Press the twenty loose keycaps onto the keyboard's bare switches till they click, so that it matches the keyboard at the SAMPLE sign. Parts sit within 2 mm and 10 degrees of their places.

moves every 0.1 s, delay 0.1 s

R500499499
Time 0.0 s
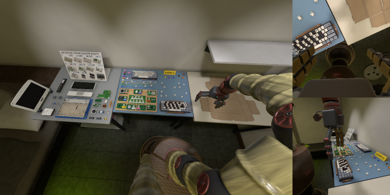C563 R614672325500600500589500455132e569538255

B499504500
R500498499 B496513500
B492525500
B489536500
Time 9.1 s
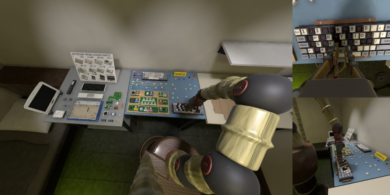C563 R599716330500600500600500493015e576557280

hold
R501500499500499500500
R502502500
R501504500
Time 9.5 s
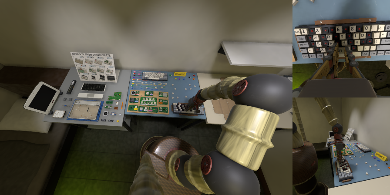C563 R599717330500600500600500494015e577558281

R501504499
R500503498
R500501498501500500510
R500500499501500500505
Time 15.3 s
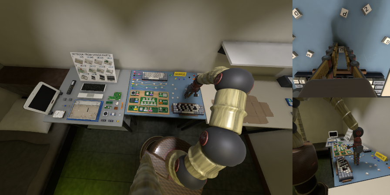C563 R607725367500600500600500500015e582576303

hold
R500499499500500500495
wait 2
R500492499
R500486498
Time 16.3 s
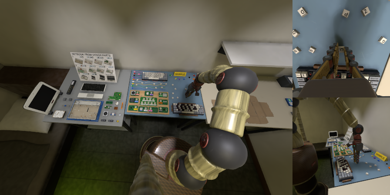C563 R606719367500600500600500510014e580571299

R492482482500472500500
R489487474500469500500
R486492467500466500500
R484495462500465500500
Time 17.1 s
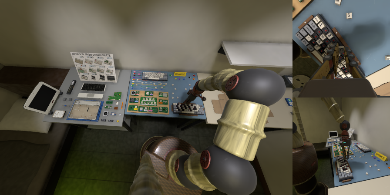C563 R595712342500600500549500587014e573557283

R488506471500472501500
R491508479500477501500
R495508486500483500500
R498505492500489500500
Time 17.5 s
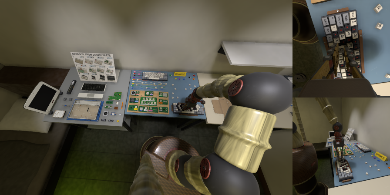C563 R590715331500600500513500599014e572556280

R500502497
R500499499500499500500
hold
hold
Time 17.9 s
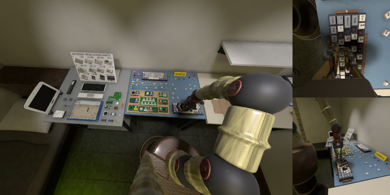C563 R590716330500600500506500600014e572556280

R501500499
R501502499
R500504499
R500504499
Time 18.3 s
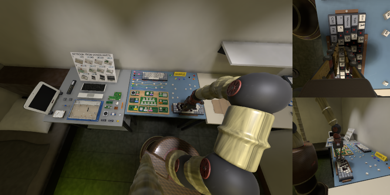C563 R590717330500600500506500600014e572557281

R500503499
R500501498500500500510
R500500498500500500505
hold
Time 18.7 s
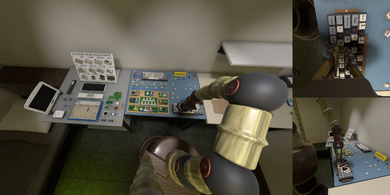C563 R590719330500600500506500600014e572558282

hold
R501498499500500500490
R501497498
R501496499
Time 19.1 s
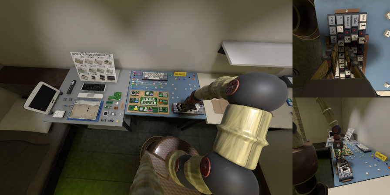C563 R590719330500600500506500600013e572558282

R500496499
hold
hold
R501499499500500500493
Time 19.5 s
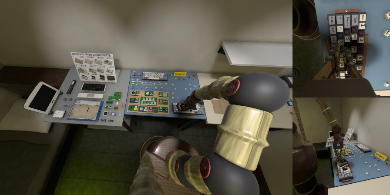C563 R590718330500600500506500600007e572557282

hold
hold
R500498498
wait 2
R500499499
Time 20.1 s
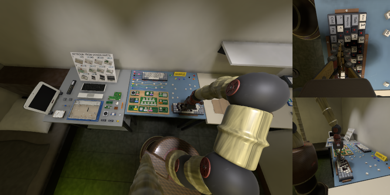C563 R590718330500600500506500600000e572557282

R500503499
R500507499
R501509499
R501509499
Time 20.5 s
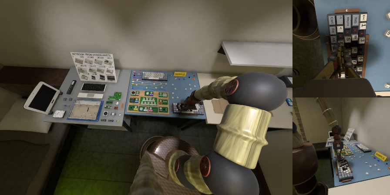C563 R590720330500600500506500600000e573559283

hold
hold
R500501499
R500494499500501500520
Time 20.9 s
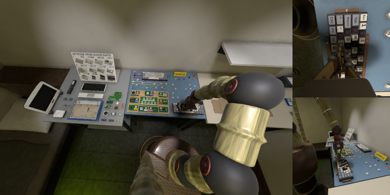C563 R591720331500600499506501600000e573559284

R500490501501502500500
R499487504501504500500
R497486512501507500500
R495487523500510500500
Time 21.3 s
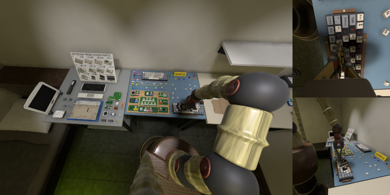C563 R590716332500600500511500599002e571557282

R494491534500512500500
R493495542500513500500
R492498544500514501500
R492500542500515501500
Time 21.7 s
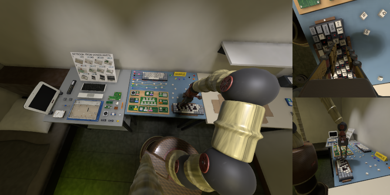C563 R586714350500600499531501595026e569560290

R494502536501514500500
R495505528501513500500
R496509520501512500500
R497513512501510500500
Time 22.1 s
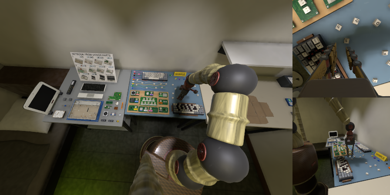C563 R584716362500600499548501588026e569566298

R499512506501507500500
R500507502501504500500
R500502500501502500500
hold
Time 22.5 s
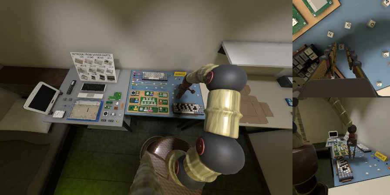C563 R583721365500600499556500583026e569570300

hold
hold
R501502499
R501506499
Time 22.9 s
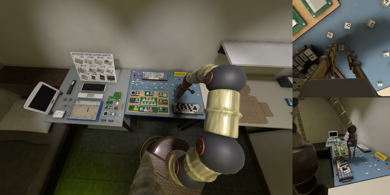C563 R583721365500600500556500583026e569570301

R501508498
R500507498500500500485
R500504499
R500501499
